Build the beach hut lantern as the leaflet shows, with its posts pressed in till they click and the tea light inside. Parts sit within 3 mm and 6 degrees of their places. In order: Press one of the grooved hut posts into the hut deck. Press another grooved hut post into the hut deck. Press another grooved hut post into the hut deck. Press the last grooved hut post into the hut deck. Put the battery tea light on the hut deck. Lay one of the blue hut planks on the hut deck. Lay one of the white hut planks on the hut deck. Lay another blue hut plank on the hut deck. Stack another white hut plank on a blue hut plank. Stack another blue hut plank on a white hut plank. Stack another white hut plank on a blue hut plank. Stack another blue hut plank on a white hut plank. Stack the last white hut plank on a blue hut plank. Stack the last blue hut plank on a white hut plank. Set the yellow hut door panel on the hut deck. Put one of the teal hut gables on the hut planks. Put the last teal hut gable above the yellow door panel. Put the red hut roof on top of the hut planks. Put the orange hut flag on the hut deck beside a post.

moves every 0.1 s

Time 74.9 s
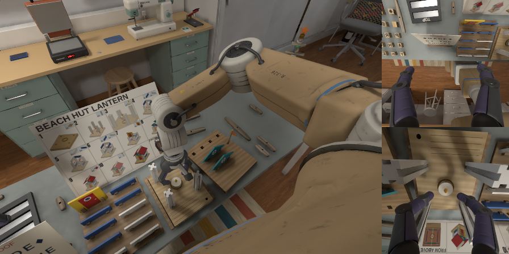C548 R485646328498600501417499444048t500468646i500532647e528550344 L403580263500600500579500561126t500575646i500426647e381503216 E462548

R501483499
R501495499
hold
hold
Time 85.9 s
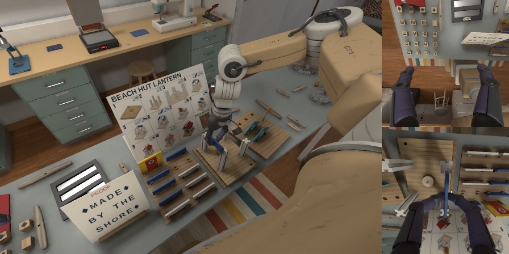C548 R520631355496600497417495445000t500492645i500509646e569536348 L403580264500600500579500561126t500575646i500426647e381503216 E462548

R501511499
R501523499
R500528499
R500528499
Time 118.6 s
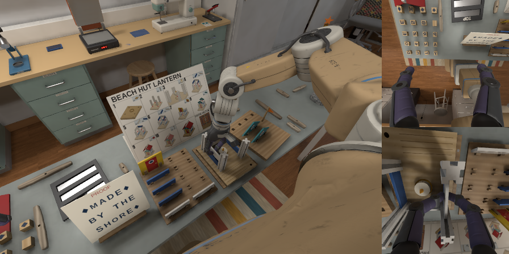C548 R521647355493600495417491445000t500492646i500509646e568545347 L403580264500600500579500561126t500575646i500426647e381503216 E462548

R500509499t500513494i500481491
Rt500504498i500493497
Rt500499500i500501500
Rt500497500i500503500
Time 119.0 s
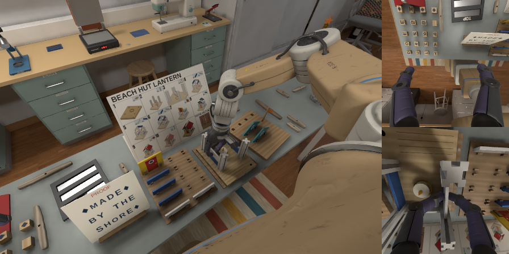C548 R521649355493600495417491445002t500491646i500510647e567546347 L403580264500600500579500561126t500575646i500426647e381503216 E462548

Rt500495500i500505500
Rt500493500i500506500
Ri500504500
Rt500497500i500502500
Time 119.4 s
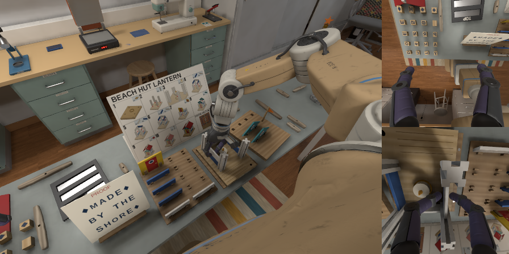C548 R521649355493600495417491445016t500484646i500516647e567546347 L403580264500600500579500561126t500575646i500426647e381503216 E462548

hold
hold
R500485499
R499469499500499500500
R495462496500497500500e502477502
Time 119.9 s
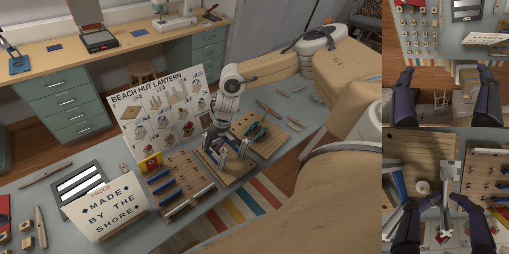C548 R520642355492600495417491445016t500484646i500516647e569543347 L403580264500600500579500561126t500575646i500426647e381503216 E462548

R489464491500494500500
R482477487500485500500
R476493483501477500500
R473503481501472500500
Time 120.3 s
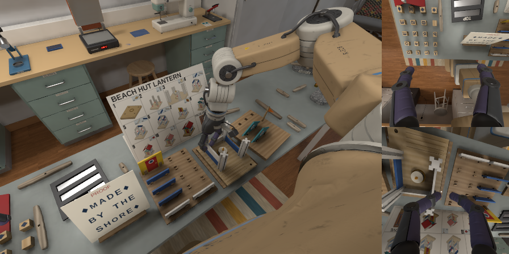C548 R513632350493600495431491428016t500484646i500516647e564537349 L403579264500600500579500561126t500575646i500426647e381503216 E462548

R473508481501472500500
R473509481502472501500
R473509482502472501500
R473509482502472500500e462502499
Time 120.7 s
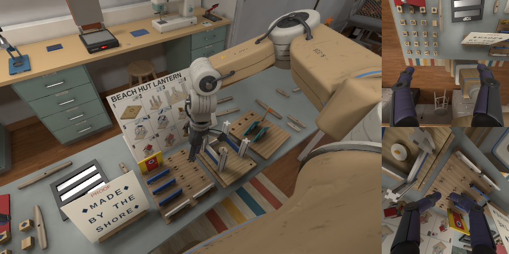C548 R501635342495600494467493406016t500484646i500516647e551539350 L403579263500600500579500561126t500575646i500426647e381503216 E462548

R474510481502472500500e462501497
R474509482502473500500e464501494
R474508482502473500500e464502492
R474510481502473500500e463502490
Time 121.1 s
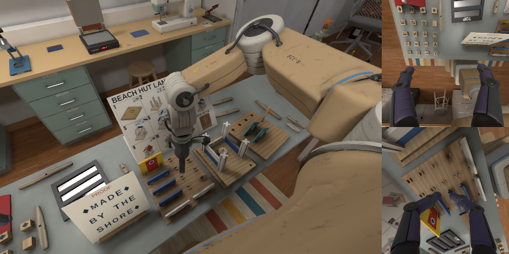C548 R490639336498600495503495400016t500484646i500516647e534541347 L403580264500600500579500561126t500575646i500426647e381504216 E462548

R475510482503473500500
R473509482503472500500
R475512482502474500500
R479518485502481500500
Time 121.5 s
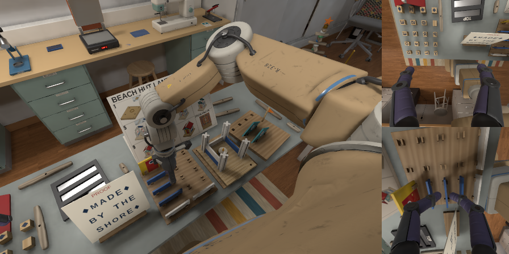C548 R478644327500600498548499412016t500484646i500516647e519543341 L403580263500600500579500561126t500575646i500426647e381504216 E462548

R485521489502490500500
R493514494501496500500
hold
R501501499
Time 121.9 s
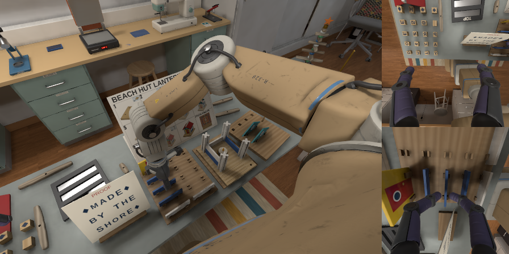C548 R473650325500600500556500417016t500484646i500516647e513547338 L403580263500600500579500561126t500575646i500426647e381504216 E462548

hold
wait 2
R501501500
R502501501
hold
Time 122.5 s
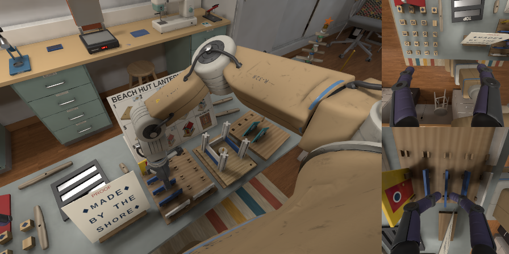C548 R474650325500600500556500417016t500484646i500516647e514547338 L403580263500600500579500561126t500575646i500426647e381504216 E462548

hold
hold
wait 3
R501510498
R501519498t500505500i500495500
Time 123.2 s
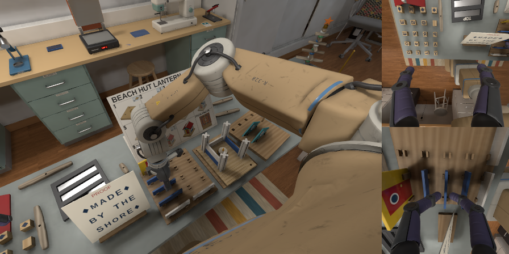C548 R474653325500600500556500417016t500484646i500516647e513548337 L403580263500600500579500561126t500575646i500426647e381504216 E462548

R501522499
R501521499t500505500i500495500
R501513499t500505500i500495500
Rt500505500i500495500
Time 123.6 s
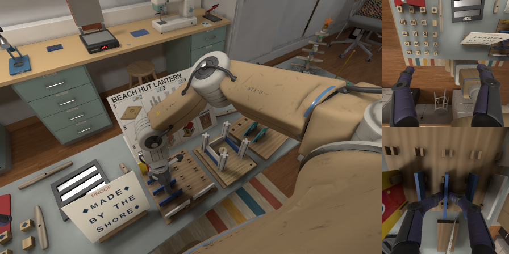C548 R474659324500600500556500417005t500489646i500511647e512553335 L403580263500600500579500561126t500575646i500426647e381504216 E462548

Rt500502500i500499500
Rt500505497i500490495
R501498500t500511494i500481490
R502484500t500516491i500474485
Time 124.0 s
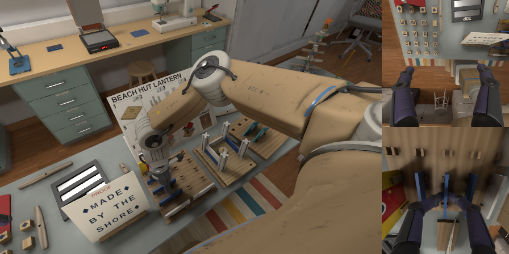C548 R474658325500600500556500417001t500491645i500509646e513553335 L403580263500600500579500561126t500575646i500426647e381504216 E462548

R504468503i500476487
R513461512
R523462521499500500500
R531466528e533468520
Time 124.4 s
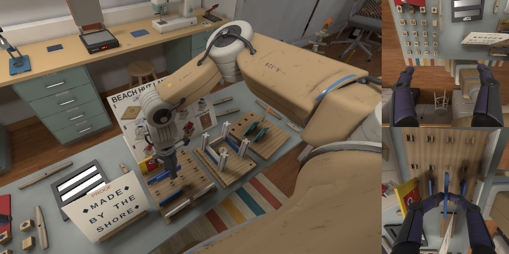C548 R479643330500600500556500417000t500492645i500509646e521542342 L403580263500600500579500561126t500575646i500426647e381504216 E462548

R535470532499500499500
R536472533
R536473534499500499500
R536478534
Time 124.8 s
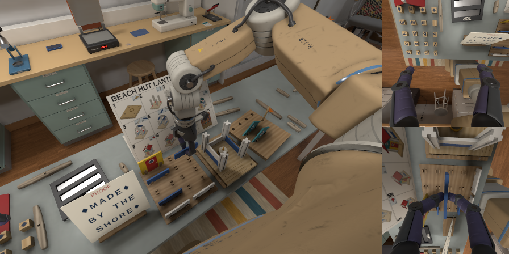C548 R496628346500600499556499417000t500492645i500508646e539530348 L403579263500600500579500561126t500575646i500426647e381503216 E462548

R538481536499501498500
R539489537
R540495539499500499500
R540499538
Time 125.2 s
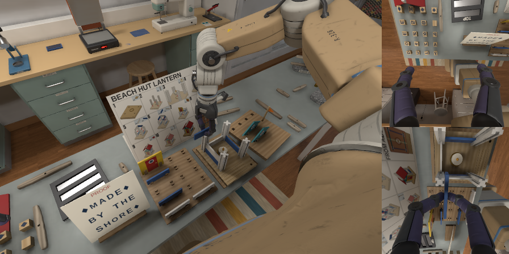C548 R511624361501600497555497417000t500492645i500508646e554526349 L403579263500600500579500561126t500575646i500426647e381503216 E462548

R537502535500500499500
R530510527500500499500e513513501
R519516516e505517501
R510512508
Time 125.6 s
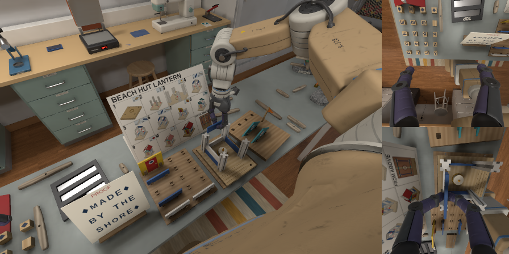C548 R524628373502600496555496417000t500492645i500508646e561531349 L403580264500600500579500561126t500575646i500426647e381504216 E462548

hold
hold
R500501498
hold
hold
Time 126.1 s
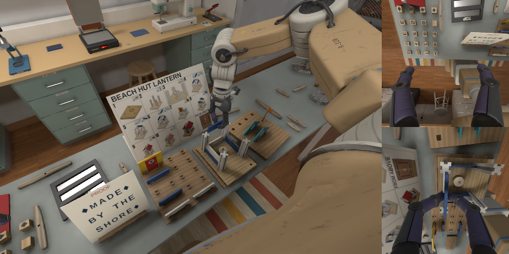C548 R524628374502600496555496417000t500492645i500508646e561531349 L403579263500600500579500561126t500575646i500426647e381503216 E462548

R499501498
hold
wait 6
R500501499
R500502499501499500500
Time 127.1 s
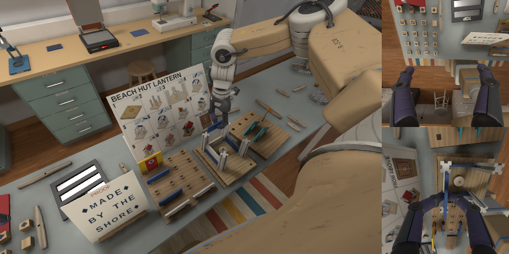C548 R524629374502600497555496417000t500492645i500508646e561532349 L403579263500600500579500561126t500575646i500426647e381503216 E462548

R500503499
R501504499500500500500
R501504499
R500505499
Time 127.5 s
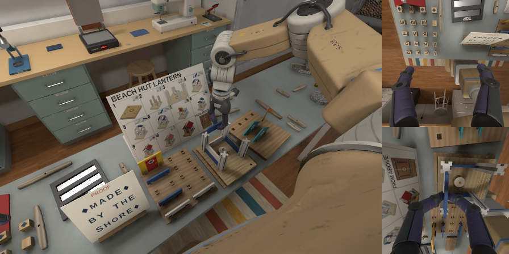C548 R524630374502600497556496417000t500492645i500508646e561532349 L403579263500600500579500561126t500575646i500426647e381503216 E462548

R500505499
R500504499
hold
hold
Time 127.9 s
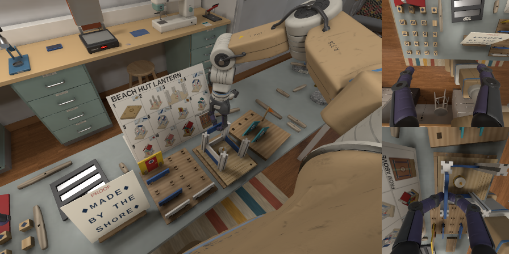C548 R524632374502600497556496417000t500492645i500508646e560533349 L403579263500600500579500561126t500575646i500426647e381503216 E462548

hold
R501511499
R501521499
R500525498
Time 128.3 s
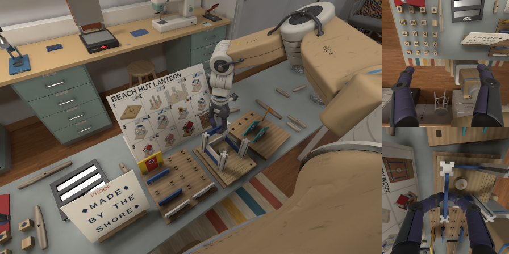C548 R524636374502600497556496417000t500492645i500508646e559536349 L403579263500600500579500561126t500575646i500426647e381503216 E462548

R500525499
R500525499
R500522498
R501516498
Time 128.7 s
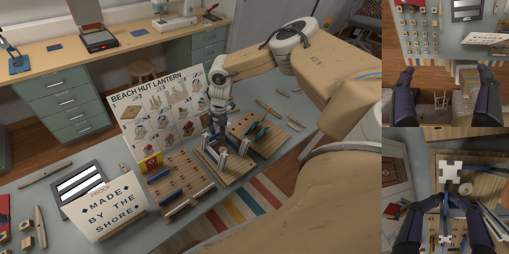C548 R524647374502600497556496417000t500492645i500508646e556542349 L403579263500600500579500561126t500575646i500426647e381503216 E462548

R500509499t500511495i500482491
Rt500504498i500493497
Rt500499500i500501500
Rt500497500i500503500
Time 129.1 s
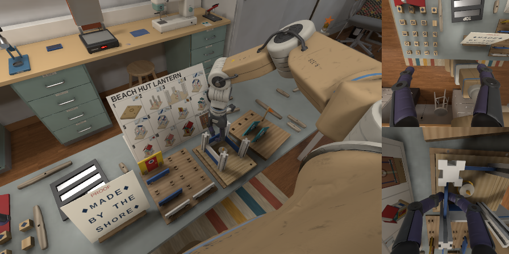C548 R524649374502600497556496417003t500490645i500510646e555544349 L403579263500600500579500561126t500575646i500426647e381503216 E462548

Rt500496500i500505500
hold
Rt500497500
Rt500498500i500502500
Rt500498500
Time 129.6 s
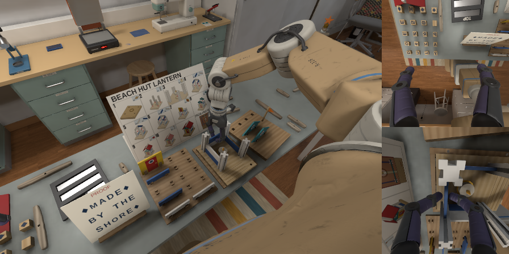C548 R524649374502600497556496417012t500486645i500514646e555544349 L403579263500600500579500561126t500575646i500426647e381503216 E462548

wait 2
Rt500499501
hold
R501498499
R501485499
R500470497
